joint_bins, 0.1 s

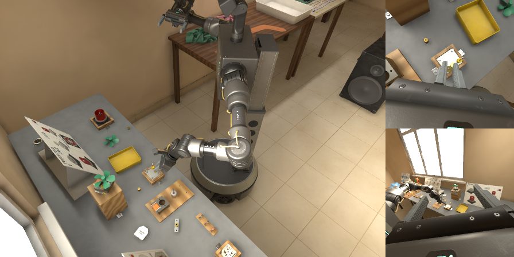R joints 89 36 -36 138 -53 -8 -61, 395 -20 570, 27 96 -7, 96 -25 14, 110. L joints -27 81 10 118 -43 -23 -83, 444 520 89, 57 -4 -82, -8 -100 0, 14. Torso joints 748. Base. Camera 260 1286 1216, 1 -68 -73, -100 -2 1

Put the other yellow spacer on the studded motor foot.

128 128 128 128 128 128 128 255 134 124 119 125 131 127 123 0 128 128 128 128
